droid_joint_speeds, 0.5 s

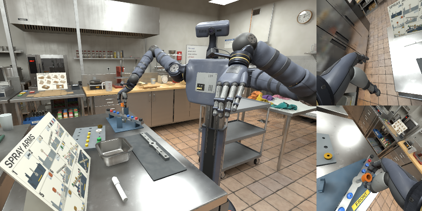R joints 36 126 -73 129 52 -60 119, 235 -605 1062, 2 0 -100, 6 -100 1, 21, tips 15 28 124, 23 65 125, 6 63 125, -10 42 56, -22 42 51. L joints 81 49 -53 107 63 -97 47, 563 237 1246, 0 0 -100, -100 0 0, 96, tips 15 12 123, 21 -106 124, 4 -106 125, -13 -107 122, -28 -104 102. Torso joints 807. Base. Camera 1100 383 1392, -77 -58 -26, -60 80 1

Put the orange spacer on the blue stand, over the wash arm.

[-0.01, -0.12, -0.11, -0.04, -0.16, 0.01, 0.13, 0.94, 0.000, 0.000, 0.000, 0.000, 0.000, 0.000, 0.000, 0.000, 0.000, 0.000, 0.000, 0.000, 0.000, 0.000, 0.000, 0.00, 0.00, 0.00, 0.00, 0.00, 0.00, 0.00, 0.00, 0.000, 0.000, 0.000, 0.000, 0.000, 0.000, 0.000, 0.000, 0.000, 0.000, 0.000, 0.000, 0.000, 0.000, 0.000, 0.000, 0.000, 0.000, 0.000]
